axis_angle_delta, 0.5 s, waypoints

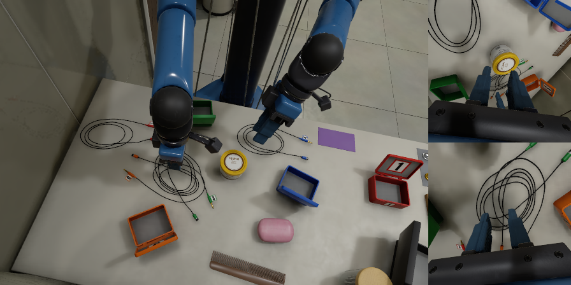R 547 -34 62, 0 0 -100, 97 23 0, 30. L 436 137 127, 41 -24 -88, 91 21 36, 30. Base. Camera 805 103 714, -46 -9 -89, -34 94 8

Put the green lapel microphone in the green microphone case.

right position: -0.1 0.2 -5.5; rotation: -0.04 0.08 -1.00 2.2; gripper: 3.3
left position: 0.0 0.0 0.0
base: 0.0 0.0 0.0
